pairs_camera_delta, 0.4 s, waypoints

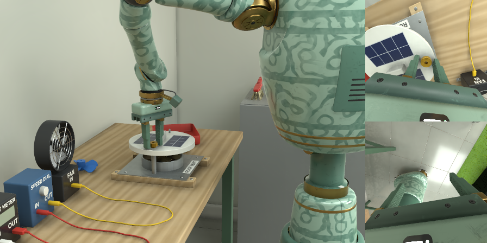R 608 59 1843, 1 96 27, 97 -8 24, 110. L -84 60 1396, 1 96 27, -75 19 -64, 34. Base. Camera 545, -1 -96 -27

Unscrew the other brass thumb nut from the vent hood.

R: position x=+0 y=+0 z=+0 | L: position x=+0 y=+1 z=+0 rotation rx=+0.6 ry=+52.5 rz=+14.4 | base forward=+0 left=+0 turn_left=+0.0
